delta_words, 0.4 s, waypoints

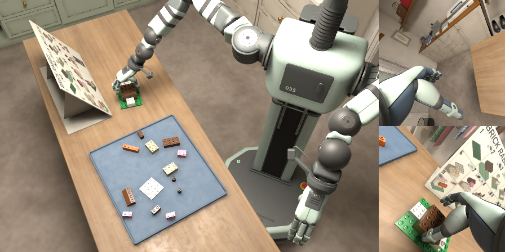R -256 1212 1044, 2 100 -1, -96 2 -28, 77, tips 13 -5 104, 20 84 105, 6 84 105, -8 34 55. L 269 890 345, 0 100 0, 41 0 91, 81, tips 13 10 103, 18 -89 104, 3 -89 105, -11 -90 102. Base. Camera 1280, 0 82 58, 100 0 0

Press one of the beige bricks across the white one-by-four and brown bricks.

R right 12 up 13 near 23 tipaway 0 close 11t499504500i500497500m500498500r500500501 L right 0 tipaway 0 B500500500
